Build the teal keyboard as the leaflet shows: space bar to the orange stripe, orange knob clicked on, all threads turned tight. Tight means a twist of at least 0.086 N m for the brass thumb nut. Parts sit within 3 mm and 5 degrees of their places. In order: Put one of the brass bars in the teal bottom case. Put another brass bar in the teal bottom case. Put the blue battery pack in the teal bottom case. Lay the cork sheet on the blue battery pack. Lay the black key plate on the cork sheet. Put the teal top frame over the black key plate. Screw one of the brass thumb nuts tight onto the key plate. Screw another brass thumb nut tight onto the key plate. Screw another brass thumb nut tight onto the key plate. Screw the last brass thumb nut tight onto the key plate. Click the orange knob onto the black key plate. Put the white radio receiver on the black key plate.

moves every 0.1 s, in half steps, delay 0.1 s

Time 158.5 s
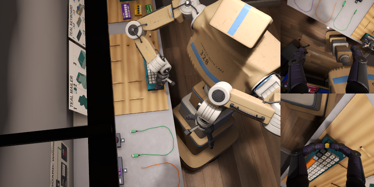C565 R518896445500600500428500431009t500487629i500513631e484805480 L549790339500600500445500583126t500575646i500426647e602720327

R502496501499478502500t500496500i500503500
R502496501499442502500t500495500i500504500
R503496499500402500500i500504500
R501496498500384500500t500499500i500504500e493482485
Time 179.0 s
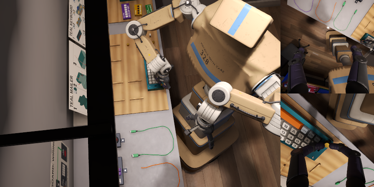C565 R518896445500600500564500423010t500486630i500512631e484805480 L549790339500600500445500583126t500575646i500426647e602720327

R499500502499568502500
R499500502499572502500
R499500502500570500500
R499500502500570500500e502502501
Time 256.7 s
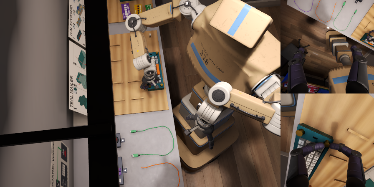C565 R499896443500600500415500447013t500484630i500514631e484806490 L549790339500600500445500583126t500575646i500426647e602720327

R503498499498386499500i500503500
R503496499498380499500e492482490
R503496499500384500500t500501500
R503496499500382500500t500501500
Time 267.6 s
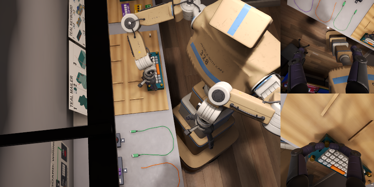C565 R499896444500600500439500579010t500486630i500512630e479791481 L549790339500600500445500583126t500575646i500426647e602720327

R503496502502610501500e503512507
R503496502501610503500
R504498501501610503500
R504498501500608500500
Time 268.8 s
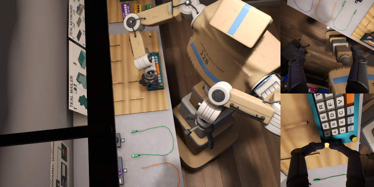C565 R500896443500600500597500475010t500486630i500512631e482802487 L549790339500600500445500583126t500575646i500426647e602720327

R502498501500572500500
R502498501501570503500
R502498501502570501500
R502498501500570500500
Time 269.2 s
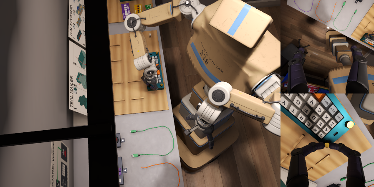C565 R499896443500600500570500428010t500486630i500512631e483803488 L549790339500600500445500583126t500575646i500426647e602720327

R502498501500570500500
R502498501502570501500e501504498
R502498501501570503500e496492492
R502498501499566502500
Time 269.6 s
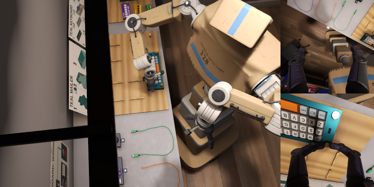C565 R499896443500600500524500403010t500486630i500512631e484805489 L549790339500600500445500583126t500575646i500426647e602720327

R502498501500550500500
R502498501500476500500
hold
hold
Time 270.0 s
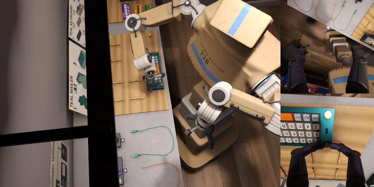C565 R500896443500600500514500401010t500486630i500512631e484804489 L549790339500600500445500583126t500575646i500426647e602720327

hold
hold
R500498500500510500500
R500498500500522500500
R500498500500526500500
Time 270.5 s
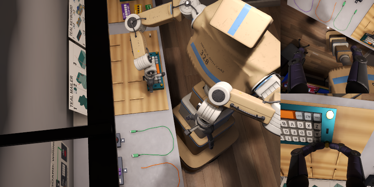C565 R500896443500600500512500401010t500486630i500512631e484804488 L549790339500600500445500583126t500575646i500426647e602720327

R499498502499526502500e498496496
R499498502499516502500
R500498500500506500500
hold
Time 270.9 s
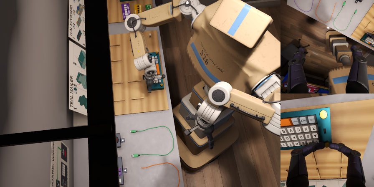C565 R500896443500600500496500400010t500486630i500512631e483804489 L549790339500600500445500583126t500575646i500426647e602720328

hold
R502500501500512500500
R502500501500524500500
R502500501500528500500
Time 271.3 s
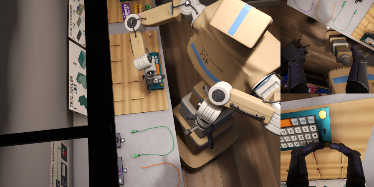C565 R500896443500600500492500400010t500486630i500512631e483804488 L549790339500600500445500583126t500575646i500426647e602720328

R501500503499526502500
R502500501501516503500
R502500501502506501500
hold
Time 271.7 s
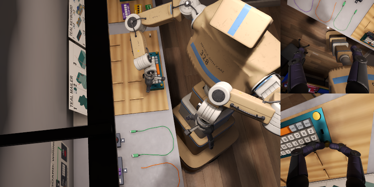C565 R499896443499600500476500403010t500486630i500512631e484805489 L549790339500600500445500583126t500575646i500426647e602720328

hold
R502498501
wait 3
R502498501500500500500
Ri500478484
hold
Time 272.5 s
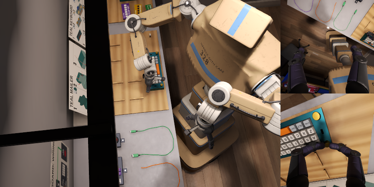C565 R499895443500600500476500403010t500486630i500512631e484805488 L549790339500600500445500583126t500575646i500426647e602720328

hold
Rt500510495i500484490
R502498501500502500500t500503499i500495498
Rt500499500i500501500e497494498
R502500501t500496500i500503500
Rt500494500i500507500
Rt500488501i500513500
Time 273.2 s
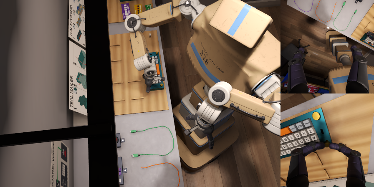C565 R499896443500600500475500403011t500485630i500513631e483804488 L549790339500600500445500583126t500575646i500426647e602720327

Rt500493500i500510499
Ri500506500
Ri500501500
Rt500501500
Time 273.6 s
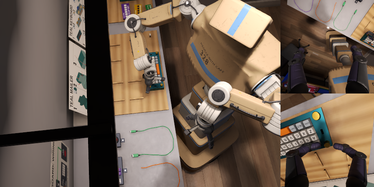C565 R499896443500600500475500403031t500476630i500524631e483804488 L549790339500600500445500583126t500575646i500426647e602720327

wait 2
R501492503e494486498
R498470511e486468503
R495454525e482454519
R488462560e489460558
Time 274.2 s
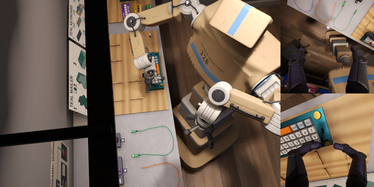C565 R499893444500600500475500403030t500477630i500523631e482801488 L549790339500600500445500583126t500575646i500426647e602720327

R481482589e501470590
R478494603
R475496607
R476498605498500499500
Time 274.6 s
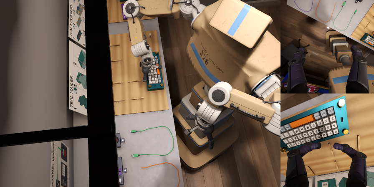C565 R495889461499600500475500403030t500477630i500523631e482794506 L549790339500600500445500583126t500575646i500426647e602720327

R475498604
R475496607
R476496605
R476496605
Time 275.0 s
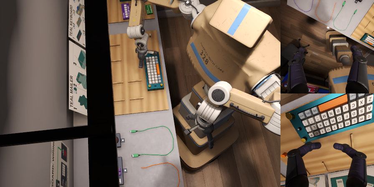C565 R489889484500600500475500403030t500477630i500523631e492787529 L548790339500600500445500583126t500575646i500426647e602720327

R476496602
R475496604
R475496607
R476496605
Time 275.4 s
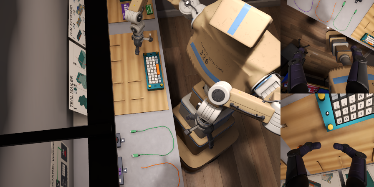C565 R483889507500600500475500403030t500477630i500523631e503780542 L548790339500600500445500583126t500575646i500426647e602720327

R478500603
R478508596
R482520582
R492532548
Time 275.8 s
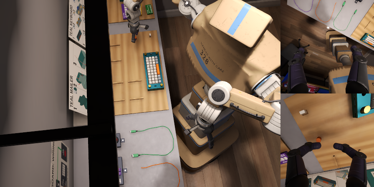C565 R477890530500600500475500403030t500477630i500523631e508777547 L549790339500600500445500583126t500575646i500426647e602720327

R498536518
R501522503
hold
hold
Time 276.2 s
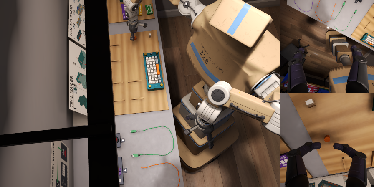C565 R476897536500600500475500403030t500477630i500523631e506780544 L548790339500600500445500583126t500575646i500426647e602720327

hold
R503498499
hold
hold
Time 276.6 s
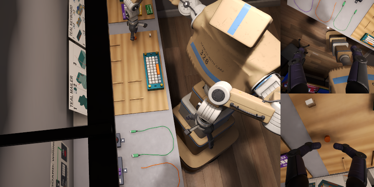C565 R476897536500600500475500403030t500477630i500523631e506780545 L549790339500600500445500583126t500575646i500426647e602720327

hold
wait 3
R504496498
R502496497
hold
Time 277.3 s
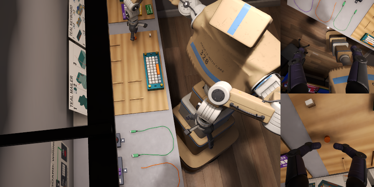C565 R476897536500600500475500403030t500477630i500523631e506780545 L548790339500600500445500583126t500575646i500426647e602720327

hold
R503496499
R503498499
R506504499
R506506499
R506506499
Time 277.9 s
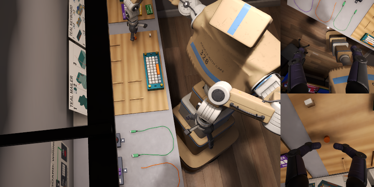C565 R476898536500600500475500403030t500477630i500523631e506780544 L548790339500600500445500583126t500575646i500426647e602720327

R506506499
R504508498
R504508498
R503506499
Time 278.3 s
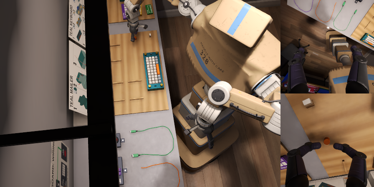C565 R476900536500600500475500403030t500477630i500523631e505782543 L548790339500600500445500583126t500575646i500426647e602720327

R502506501
R503506499
R503506499
R503506499
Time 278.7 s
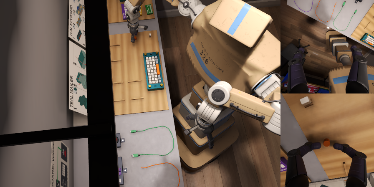C565 R476902536500600500475500403030t500477630i500523631e504783543 L548790339500600500445500583126t500575646i500426647e602720327

R503504499
hold
hold
Rt500501500i500499500
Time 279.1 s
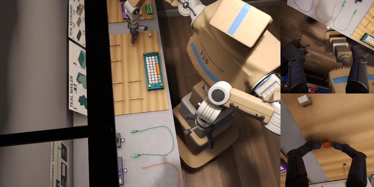C565 R477903536500600500475500403030t500477630i500523631e503784542 L548790339500600500445500583126t500575646i500426647e602720327

Rt500504500i500495500
hold
Rt500504500i500495500
Rt500503500i500495500
Ri500495500
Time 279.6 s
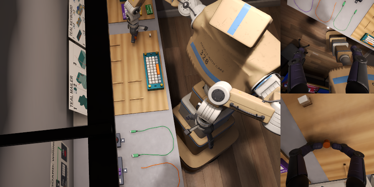C565 R477903536500600500475500403021t500481630i500518631e503784542 L548790339500600500445500583126t500575646i500426647e602720327

Rt500503500i500495500
Rt500503500i500495500
Rt500499499i500499499
Rt500503498i500493496
Rt500506495i500488492
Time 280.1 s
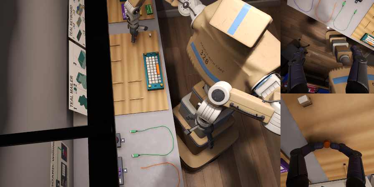C565 R477903536500600500475500403015t500483630i500514631e503784542 L548790339500600500445500583126t500575646i500426647e602720327

Rt500509495i500486492
hold
Rt500510496i500486493
hold
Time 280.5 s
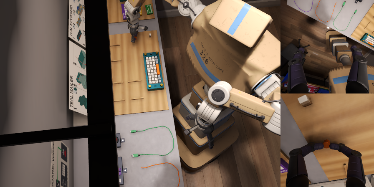C565 R476903536500600500475500403013t500483629i500513630e503784542 L548790339500600500445500583126t500575646i500426647e602720327

hold
Ri500485491
hold
R503490499
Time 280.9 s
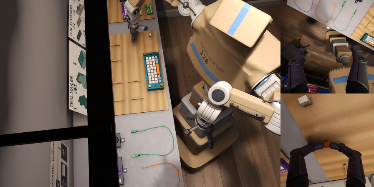C565 R477903536500600500475500403013t500484630i500513631e503784542 L548790339500600500445500583126t500575646i500426647e602720327

R503478499
R501460498
R504442498
R512434486
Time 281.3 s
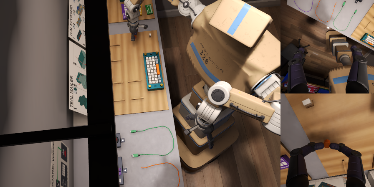C565 R476898536500600500475500403013t500484630i500513631e505781544 L548790339500600500445500583126t500575646i500426647e602720327

R525438466
R540454445500502500500
R553480427
R559496417
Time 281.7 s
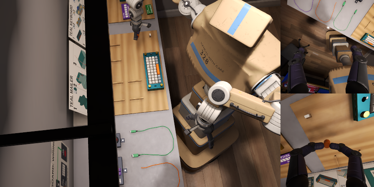C565 R482887527499600500474500403013t500484630i500513631e511774548 L549790339500600500445500583126t500575646i500426647e602720327

R560498415499502497500
R560498415
R559498417
R549504432
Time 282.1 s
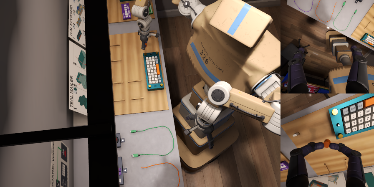C565 R495887509500600500473500404012t500484630i500513630e508777546 L548790339500600500445500583126t500575646i500426647e602720328

R531516458
R516516480
R507506493
hold
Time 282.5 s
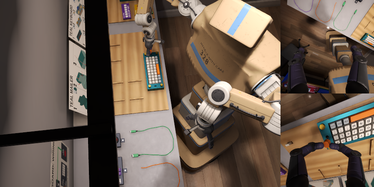C565 R501890500500600500473500404012t500484630i500513630e503782542 L548790339500600500445500583126t500575646i500426647e602720328

hold
hold
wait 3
R504500501
R506504499
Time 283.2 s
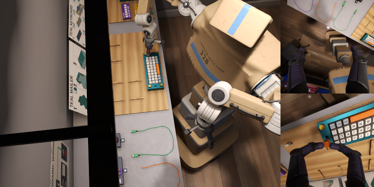C565 R501890500500600500473500404012t500484630i500513630e503782542 L548790339500600500445500583126t500575646i500426647e602720327

R508506498
R508508498
R506508499
R506508499
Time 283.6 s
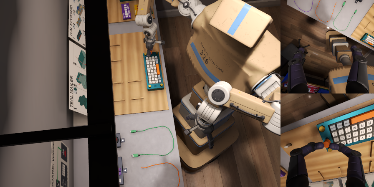C565 R502892500500600500473500404012t500484630i500513630e502784541 L548790339500600500445500583126t500575646i500426647e602720328

R504508501
R503496499
hold
hold
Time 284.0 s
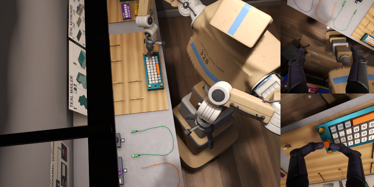C565 R502893500500600500473500404013t500483631i500512630e502784541 L549790339500600500445500583126t500575646i500426647e602720328

hold
Rt500510494i500486493
R503498499
hold
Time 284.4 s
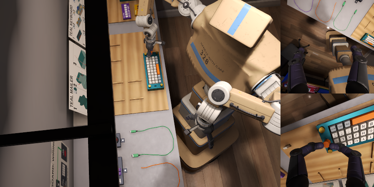C565 R502893500500600500473500404013t500483630i500513630e502784541 L548790339500600500445500583126t500575646i500426647e602720328

R497490501
R491480503
R493480503
hold
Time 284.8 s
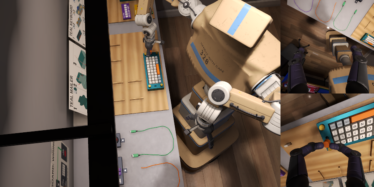C565 R500890501500600500473500404012t500483630i500512631e502783541 L548790339500600500445500583126t500575646i500426647e602720328

hold
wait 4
R503498499
R506502499
R508504498
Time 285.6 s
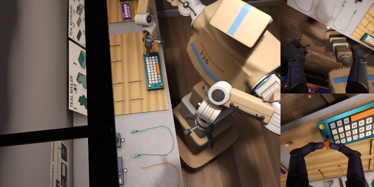C565 R500890501500600500473500404012t500483630i500512631e503783542 L548790339500600500445500583126t500575646i500426647e602720328

R508506498
R508506498
R508506498
R506506499
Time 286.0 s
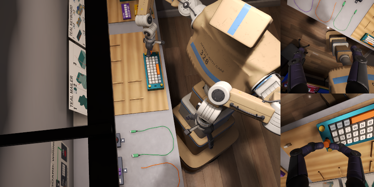C565 R501892500500600500473500404012t500483630i500512631e502784541 L548790339500600500445500583126t500575646i500426647e602720328

R503506499
R503498499
R503496499
hold
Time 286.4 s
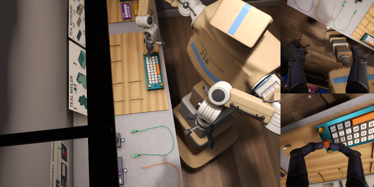C565 R502893500500600500473500404012t500484630i500513631e502784541 L549790339500600500445500583126t500575646i500426647e602720328

hold
hold
hold
R501496498
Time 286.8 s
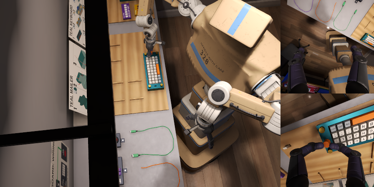C565 R502893500500600500473500404012t500484630i500513631e502784541 L548790339500600500445500583126t500575646i500426647e602720328

R494486501
R489476502
R493482503
hold
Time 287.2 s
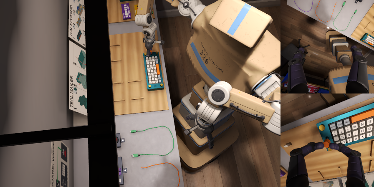C565 R500890500500600500473500404012t500484630i500513631e502783541 L548790339500600500445500583126t500575646i500426647e602720328

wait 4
R504498498
R507502497
R508504498
R508506498
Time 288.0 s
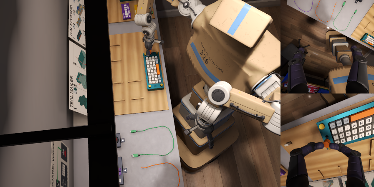C565 R500890500500600500473500404012t500484630i500513631e502783541 L548790339500600500445500583126t500575646i500426647e602720327

R508506498
R507506497
R506506499
R504506501
